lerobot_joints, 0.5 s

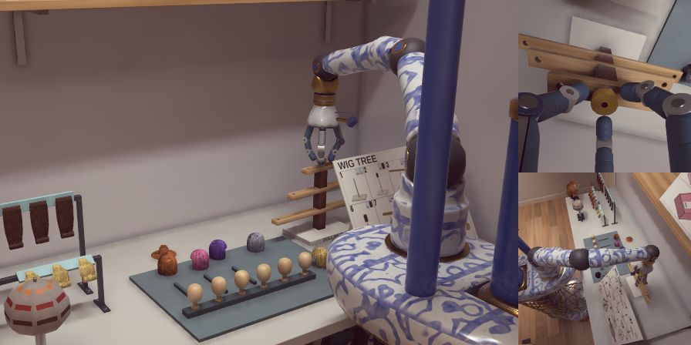R joints 42 60 47 60 -41 74 -77, 625 -212 224, 1 0 -100, 24 97 1, 36, tips 0 -26 147, 23 13 147, -23 13 146. Torso joints 590. Base. Camera -736 963 747, 78 -55 -30, -58 -82 1
{"j1.pos": 42.1, "j2.pos": 60.4, "j3.pos": 47.2, "j4.pos": 60.0, "j5.pos": -41.2, "j6.pos": 74.4, "j7.pos": -77.1, "grip.pos": 26, "thumb_x.pos": 0.0, "thumb_y.pos": -26.3, "thumb_z.pos": 146.9, "index_x.pos": 22.6, "index_y.pos": 13.1, "index_z.pos": 146.8, "middle_x.pos": -23.0, "middle_y.pos": 12.7, "middle_z.pos": 146.4, "t1.pos": 589.7, "forward.pos": 0.0, "left.pos": 0.0, "turn_left.pos": 0.0}

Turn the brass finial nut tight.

{"j1.pos": 44.7, "j2.pos": 63.9, "j3.pos": 56.0, "j4.pos": 59.9, "j5.pos": -49.7, "j6.pos": 77.5, "j7.pos": -128.8, "grip.pos": 26, "thumb_x.pos": 0.0, "thumb_y.pos": -26.3, "thumb_z.pos": 147.0, "index_x.pos": 22.7, "index_y.pos": 13.1, "index_z.pos": 146.7, "middle_x.pos": -23.3, "middle_y.pos": 13.0, "middle_z.pos": 146.3, "t1.pos": 589.7, "forward.pos": -0.2, "left.pos": 0.0, "turn_left.pos": 0.0}
